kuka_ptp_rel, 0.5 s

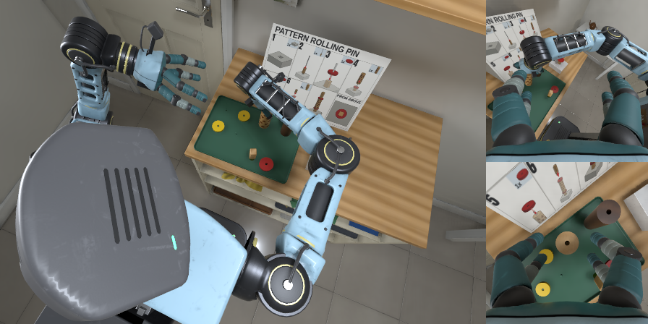R joints 86 11 -96 77 63 -87 -168, 573 -45 158, 35 -22 -91, -55 -84 -1, 66, tips 19 -41 131, 19 41 131, -19 41 131, -19 -41 131. L joints 37 32 0 139 -89 92 -67, 373 86 429, 30 -84 -44, -80 -47 36, 112, tips 19 66 131, 19 -66 131, -19 -66 131, -19 66 131. Torso joints 812. Base. Camera 98 -128 894, 31 9 -95, 41 -91 4

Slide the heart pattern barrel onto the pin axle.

R: PTP_REL {A1 -3.05, A2 -0.81, A3 -1.48, A4 -4.68, A5 -2.02, A6 4.08, A7 -1.83}
R: GRIP(61.1)
R: SET_thumb({thumb_x 0.0, thumb_y 0.7, thumb_z -0.2})
R: SET_index({index_x 0.0, index_y -0.1, index_z -0.1})
R: SET_middle({middle_x 0.0, middle_y 0.1, middle_z -0.1})
R: SET_ring({ring_x 0.0, ring_y -0.1, ring_z -0.1})
